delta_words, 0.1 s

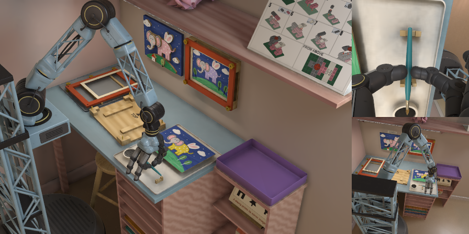R -110 1429 1627, -4 99 -10, -77 -10 -63, 4, tips 0 -17 158, 30 102 173, 0 10 160, -30 102 173. Base. Camera 1482, 0 58 82, 100 0 0

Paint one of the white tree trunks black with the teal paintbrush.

R left 12 up 14 away 15 tipnear 6 tipright 4 close 4t500502499i500507496m500497498r500507496 B500500500
